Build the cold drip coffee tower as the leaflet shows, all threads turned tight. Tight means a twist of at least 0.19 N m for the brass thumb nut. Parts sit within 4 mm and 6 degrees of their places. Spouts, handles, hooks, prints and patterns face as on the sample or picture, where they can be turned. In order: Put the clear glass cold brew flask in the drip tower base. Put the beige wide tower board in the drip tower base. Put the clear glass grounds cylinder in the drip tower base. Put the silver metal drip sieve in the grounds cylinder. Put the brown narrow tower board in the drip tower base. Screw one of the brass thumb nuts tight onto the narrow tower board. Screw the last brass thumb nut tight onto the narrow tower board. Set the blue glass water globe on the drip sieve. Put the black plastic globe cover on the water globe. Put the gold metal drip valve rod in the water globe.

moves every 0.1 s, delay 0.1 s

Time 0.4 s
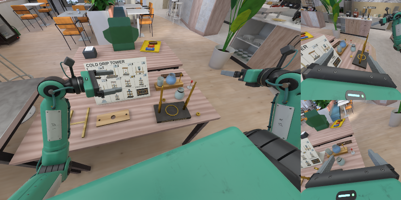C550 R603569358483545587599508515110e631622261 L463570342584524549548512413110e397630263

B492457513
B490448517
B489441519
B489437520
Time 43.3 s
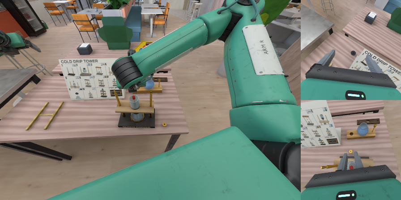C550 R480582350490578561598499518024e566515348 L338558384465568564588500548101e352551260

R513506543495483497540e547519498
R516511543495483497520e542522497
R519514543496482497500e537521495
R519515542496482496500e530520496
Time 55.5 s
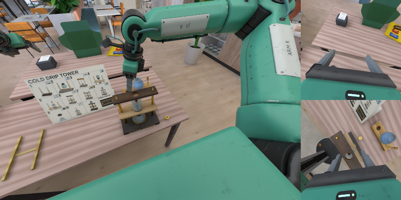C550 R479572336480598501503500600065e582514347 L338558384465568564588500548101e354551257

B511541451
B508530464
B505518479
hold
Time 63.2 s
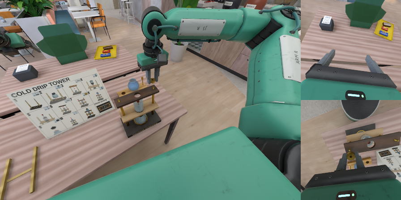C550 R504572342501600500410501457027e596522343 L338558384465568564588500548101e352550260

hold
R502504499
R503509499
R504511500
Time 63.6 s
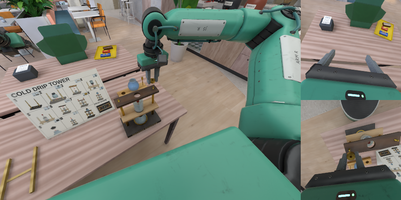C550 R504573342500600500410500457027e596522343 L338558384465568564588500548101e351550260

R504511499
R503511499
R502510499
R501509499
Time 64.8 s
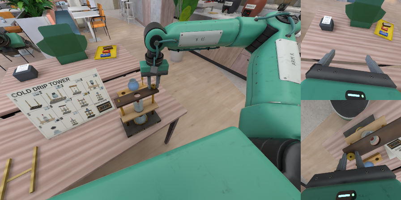C550 R505581342500600500400500496027e597525344 L338558384465568564588500548101e351550261

R501502500500555500500e498491498
R501502500500555500500
R501502500500555500500
R501502500500555500500e498490497
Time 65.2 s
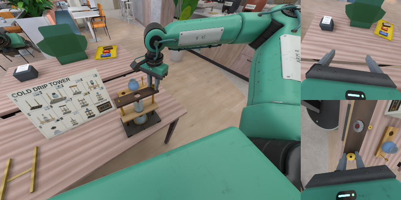C550 R505582342500600500427500568027e597521342 L338558384465568564588500548101e351551261

R501502500500555500500
R502502499501554500500
R502502499500555500500e497489496
R502502499500555500500
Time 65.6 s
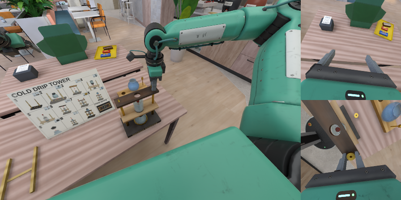C550 R505582342500600500498500600027e597517341 L338558384465568564588500548101e352551261

R502502499500555500500
R502502499500555500500e496488495
R502502499500555500500
R502502499500554499500
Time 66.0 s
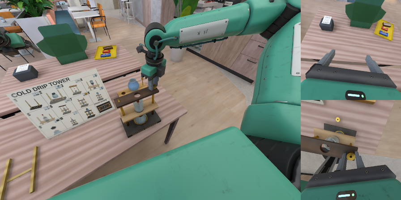C550 R505581342499600500571501571027e597511338 L338558384465568564588500548101e351550260

R502502499500554499500e494487496
R502502499500555500500
R501502499500554500500e494485494
R501502499500555500500
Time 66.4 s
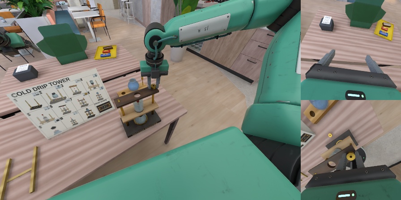C550 R505582342500600500600500499027e595506336 L338558384465568564588500548101e352550261

R501502499500555500500
R501502499500555500500e492485493
R501502499500554500500
R501502499500551500500
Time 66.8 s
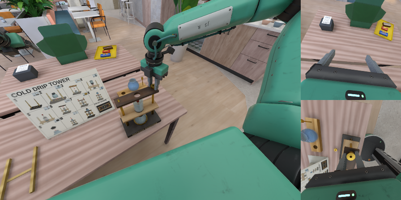C550 R505582342500600500570500428027e593499332 L338558384465568564588500548101e351550261

R501502499500533500500
hold
hold
hold
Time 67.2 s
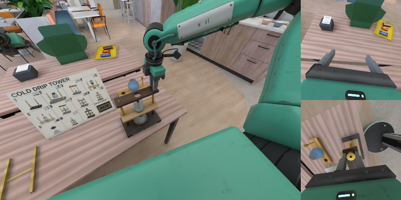C550 R505582342500600500537500407027e591495330 L338558384465568564588500548101e351550261

R501502499500479500510e500506505
R501502499500457500500
R501501499500447500500
R501499499500446500500
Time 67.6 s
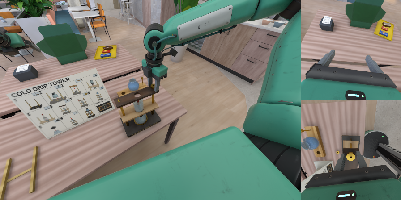C550 R505582342500600500571500429037e592497331 L338558384465568564588500548101e352550260

R500499499500446500500e502515509
R500499499500447500500
R500499499500446500500
R501500499500446500500e502515508
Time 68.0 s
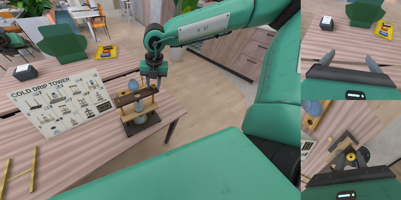C550 R505582342500600500600500501037e594504335 L338558384465568564588500548101e351550260

R501500499500446500500
R501499499500447500500
R501499499500447500500e501513506
R501499499500447500500
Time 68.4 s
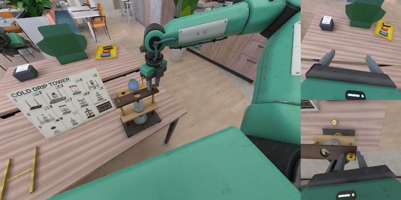C550 R505582342500600500569500572037e596510338 L338558384465568564588500548101e351550260

R501499499500446500500
R501500499500446500500e500513506
R501500499500446500500
R500499499500447500500e499510505
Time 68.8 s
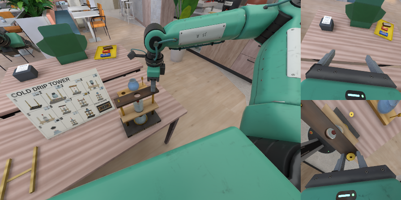C550 R505582342500600500497500600037e597516340 L338558384465568564588500548101e351551260

R500499499499447500500
R501499499499446500500
R501500499500447500500e500510504
R501500499500446500500
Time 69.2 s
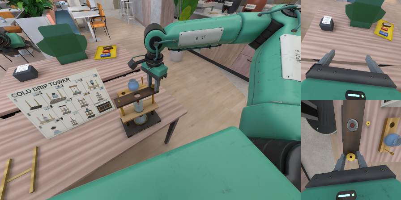C550 R505582342500600500427500568037e597521342 L338558384465568564588500548101e351551260

R500499499500447500500
R501499499500447500500e499509503
R501499499500446500500
R501499499500446500500
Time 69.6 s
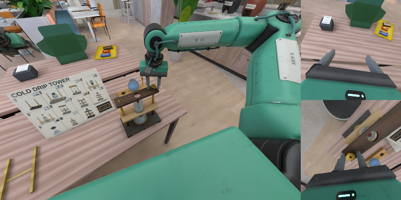C550 R505582342500600500400500495037e597524343 L338558384465568564588500548101e351550260

R501499499500447500500e499508503
R501500499500446500500
R501499499500446500500
R501500499500451500495e498509503
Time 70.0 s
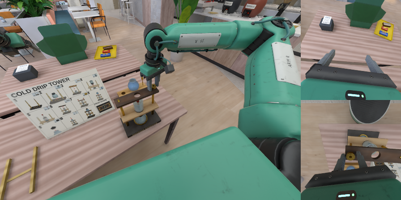C550 R505582342500600500433500426037e597528344 L338558384465568564588500548101e351550260

R500499500500470500500
R500499499500490500495
R501499499500501500500
R501500499500506500495
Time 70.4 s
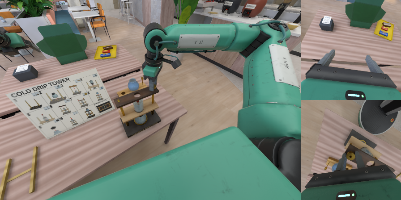C550 R505582342500600500464500407028e597530345 L338558384465568564588500548101e351550260

R501500499500522500500
R501500498500540500500e499494499
R501500498500551500500
R501500498500554500495
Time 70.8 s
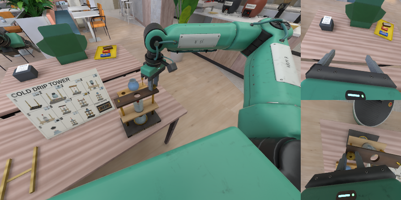C550 R505582342500600500429500429027e597529345 L338558384465568564588500548101e351551260

R501500498500555500500e499490497
R501500498500556500500
R500500498500555500500
R500500498500555500500e498491498
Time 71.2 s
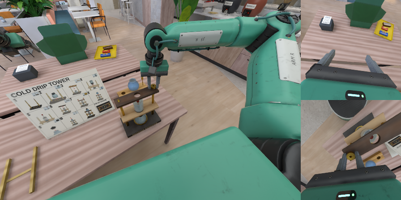C550 R505582342500600500400500502027e597525343 L338558384465568564588500548101e351550260

R500500498500556500500
R500500498500555500500
R500500498500555500500e497489497
R500500498500556500500
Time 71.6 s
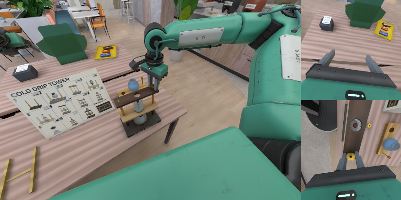C550 R505582342500600500433500574027e597521342 L338558384465568564588500548101e351550260

R500500498500556500500
R500500499500555500500e497489497
R500500499500555500500
R500500499500555500500
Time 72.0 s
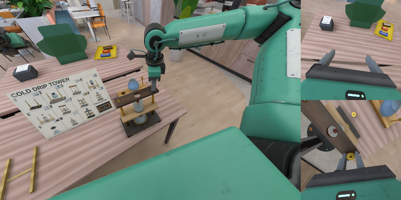C550 R505582342500600500508500600027e597516340 L338558384465568564588500548101e351551260

R500500499500556500500e496486495
R500500499501556500500
R500500499501556500500
R500500500500555500500
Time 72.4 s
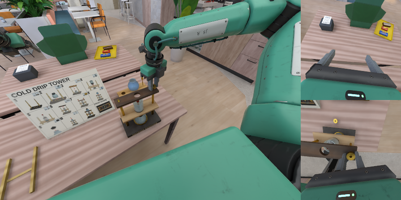C550 R505582342500600500579500562027e596510338 L338558384465568564588500548101e351550260

R500500500500555500500e495486495
R500500500501555500500
R500500500501555500500
R501500500500555500500e494485493
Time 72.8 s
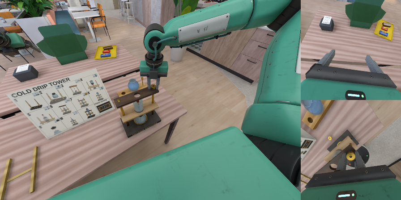C550 R505582342500600500599500485027e595505336 L338558384465568564588500548101e351551261

R501500500500556500500
R501500500501555500500
R501500500501555500500e491482491
R501500500500551500500
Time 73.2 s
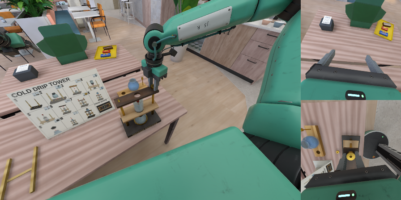C550 R505582342500600500557500418027e593498332 L338558384465568564588500548101e351551261

R501500500500533500500
hold
R501500500500502500500
hold
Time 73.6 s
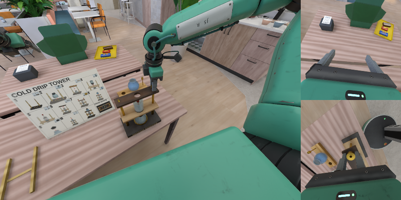C550 R505582342500600500521500402027e590493329 L338558384465568564588500548101e352551261

R501500500500496500510
R501500500500477500500
R501499499500457500500
R502499499500447500500e506517510
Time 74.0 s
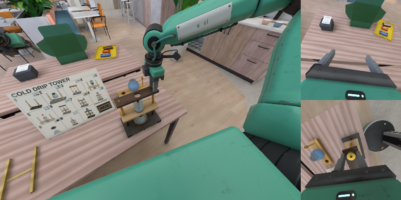C550 R505582342500600500542500409037e591495330 L338558384465568564588500548101e352551260

R501499498500445500500
R501499499500445500500
R501500499500445500500e504517509
R501500499500446500500
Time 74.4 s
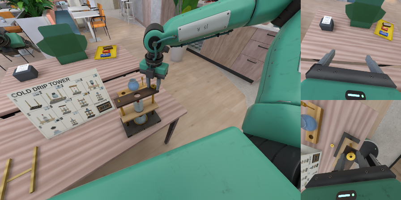C550 R505582342500600500595500467037e594502334 L338558384465568564588500548101e351550260

R501500499500445500500
R501499499500446500500e502515508
R500499499500445500500
R500499499500445500500e501514507
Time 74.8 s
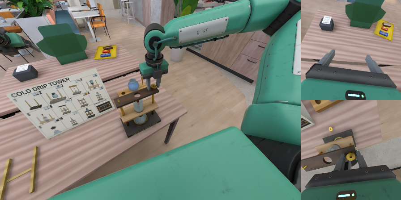C550 R505582342500600500589500546037e595508337 L338558384465568564588500548101e351550260

R501500499500445500500
R501500499500446500500e501511505
R501500499499446500500
R501499499500445500500
